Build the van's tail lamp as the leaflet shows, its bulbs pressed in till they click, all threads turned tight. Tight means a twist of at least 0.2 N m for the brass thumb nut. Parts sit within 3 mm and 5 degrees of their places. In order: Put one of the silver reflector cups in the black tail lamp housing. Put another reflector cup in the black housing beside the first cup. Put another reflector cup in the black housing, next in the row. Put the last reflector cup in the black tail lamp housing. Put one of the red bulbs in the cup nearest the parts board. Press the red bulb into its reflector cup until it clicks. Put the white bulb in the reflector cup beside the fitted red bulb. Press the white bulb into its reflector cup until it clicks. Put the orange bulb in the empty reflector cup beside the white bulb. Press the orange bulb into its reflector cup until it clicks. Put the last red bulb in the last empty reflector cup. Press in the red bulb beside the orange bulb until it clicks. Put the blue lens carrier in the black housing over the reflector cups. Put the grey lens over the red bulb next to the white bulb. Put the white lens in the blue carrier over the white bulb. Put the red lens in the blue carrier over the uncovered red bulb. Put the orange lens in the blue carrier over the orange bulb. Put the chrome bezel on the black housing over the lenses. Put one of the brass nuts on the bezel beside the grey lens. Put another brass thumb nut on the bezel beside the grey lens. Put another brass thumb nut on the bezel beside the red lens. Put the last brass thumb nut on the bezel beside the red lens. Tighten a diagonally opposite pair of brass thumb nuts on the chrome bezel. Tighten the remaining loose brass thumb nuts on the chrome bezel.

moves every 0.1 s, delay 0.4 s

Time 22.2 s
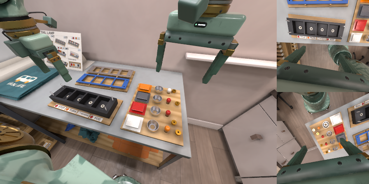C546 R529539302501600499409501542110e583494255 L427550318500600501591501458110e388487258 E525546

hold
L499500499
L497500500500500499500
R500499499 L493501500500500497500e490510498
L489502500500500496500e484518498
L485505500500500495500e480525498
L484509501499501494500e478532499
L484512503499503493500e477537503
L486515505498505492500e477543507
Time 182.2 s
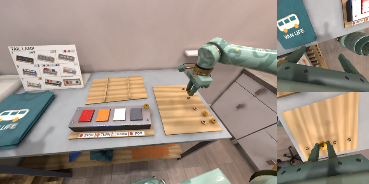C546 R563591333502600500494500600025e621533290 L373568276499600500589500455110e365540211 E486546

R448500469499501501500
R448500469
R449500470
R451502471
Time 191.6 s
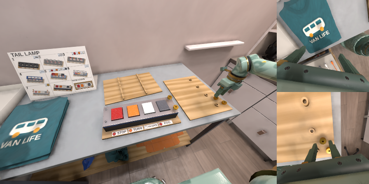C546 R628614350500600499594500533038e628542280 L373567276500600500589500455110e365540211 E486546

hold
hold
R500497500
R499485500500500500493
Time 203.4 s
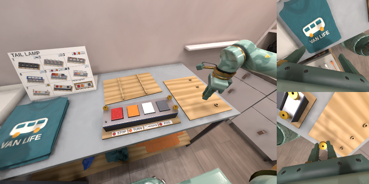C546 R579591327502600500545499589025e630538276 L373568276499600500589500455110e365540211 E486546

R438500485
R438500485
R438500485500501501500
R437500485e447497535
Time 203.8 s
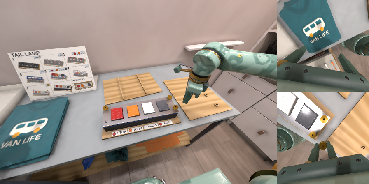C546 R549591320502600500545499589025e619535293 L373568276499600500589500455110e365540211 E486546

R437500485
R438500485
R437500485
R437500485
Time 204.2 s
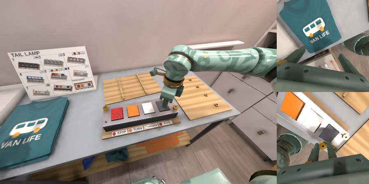C546 R526591315502600501546498589025e597534310 L373568276499600500589500455110e365540211 E486546

R437500484
R438500485
R438500485500501501500
R440501485
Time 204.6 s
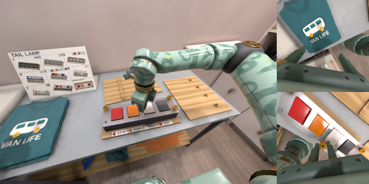C546 R499591309502600501546498589025e570534319 L373568276499600500589500455110e365540211 E486546

R449505487
R461509490
R478511494
R492510497
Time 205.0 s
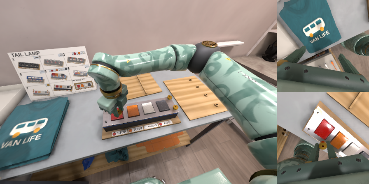C546 R473591302502600501546499589025e543534317 L373568276499600500589500455110e365540211 E486546

R498507499
R500504499
hold
hold
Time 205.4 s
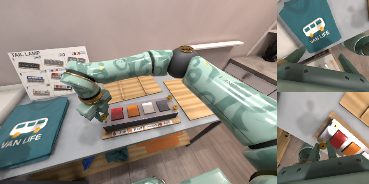C546 R462595300501600501546499589025e533537314 L373568276499600500589500455110e365540211 E486546

hold
R500504500499500500500
R500508499
R500509499
R500507500
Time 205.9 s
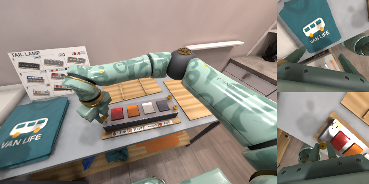C546 R462597299501600501546499589025e533538314 L373568276500600500589500455110e365540211 E486546

R501503500
hold
hold
hold
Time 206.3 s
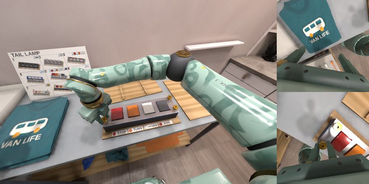C546 R462600299501600500546500589025e532540314 L373568276500600500589500455110e365540211 E486546

R500503499
R500506500500500500510 L502500500500499500460
R500505500500500501507 L513503503500496500460
R500498499 L527507506500493500460
R502483500500500500500 L541511510500489500464
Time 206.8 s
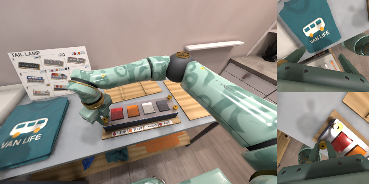C546 R462600300501600500546500589025e533541314 L373568276500600500589500455110e365540211 E486546

R506470502500498500500 L551514513500486500500
R521475508500487500500 L555516514501485500500
R537487515500475500500e537490510 L557517514501484499500
R547495520500468500503 L558516515500484499500
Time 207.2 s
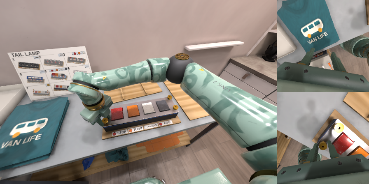C546 R462601299501600500546500589032e533540315 L381570279499600500593501463036e365541215 E486546

R550498522500466500500 L558516515500484499500
R552500522500466499500 L558516514500484499500
R552500521500466499500 L558516514501484499500e522507548
R552500521500466499500 L557516514501484499500e526508548
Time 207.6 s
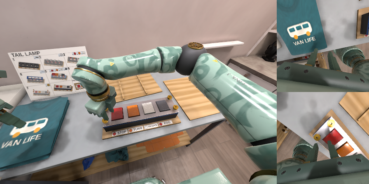C546 R473592304500600500523500597032e547534318 L404578285499600500599501485034e368543230 E486546

R552500521500466500500 L558517514500484499500e530507547
R551500521500466499500 L557516514500484499500e534506545
R551499522500465499500 L555515514501484499500e536505541
R551499521500466499500 L546514511501487499500e533505533
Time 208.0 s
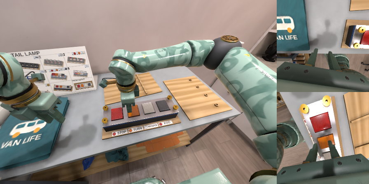C546 R495592314501600500472500596035e570530318 L429585292499600500600501509034e376546251 E486546

R551499521500466499500 L535511509500490499500e527505523
R551500521500466499500 L522508506500494499500
R548500520500467499500 L510507502501497500500
R539503516500473499500 L503505500
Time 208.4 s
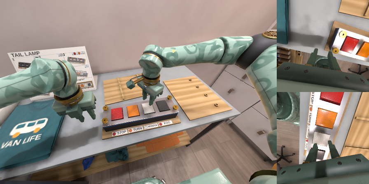C546 R518592324501600500428500569035e591527312 L453592298499600500595501532034e391547269 E486546

R527506512500481499500 L501503500
R515508507500489499500 L500501500
R506508503
R502506500
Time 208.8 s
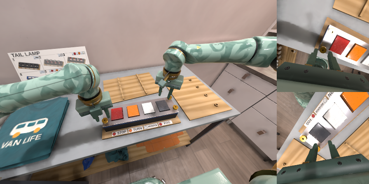C546 R539593333501600500404501527035e605526304 L461596300499600500592501540034e396549273 E486546

R500503499
R500502499
hold
hold
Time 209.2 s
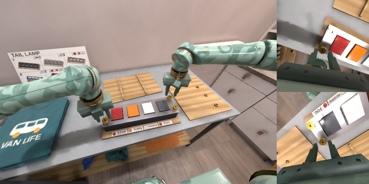C546 R545596336501600499401501513035e607528302 L461597301499600500592501540034e396550272 E486546

hold
hold
hold
hold
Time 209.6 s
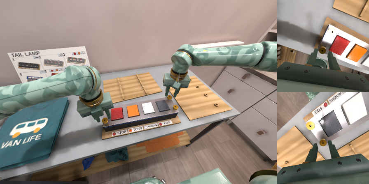C546 R545597336502600500401502513035e607528303 L461596300499600501592501540034e396549272 E486546

L500499499
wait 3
R500505500 L499506499
R500511500501500501500 L499512499499500499500
R500511500 L499513499
R500507500 L500510500
R500504499
L501501499
hold
